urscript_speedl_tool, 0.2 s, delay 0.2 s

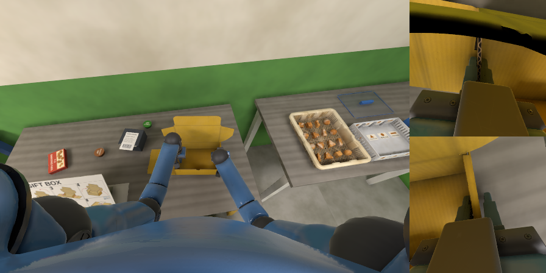R 92 855 405, 11 88 46, 99 -12 0, 23. L -147 873 384, 0 100 0, 100 0 -3, 6. Base. Camera 1668, 0 85 53, 100 0 0

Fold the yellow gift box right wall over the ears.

speedl(in_tool([-0.042, 0.001, 0.049, 0.00, 0.00, 0.00]), a=5) # right
rq_move(219) # right
speedl(in_tool([0.000, 0.000, 0.000, 0.00, 0.00, 0.00]), a=5) # left
rq_move(254) # left
set_base([0.000, 0.000, 0.00])
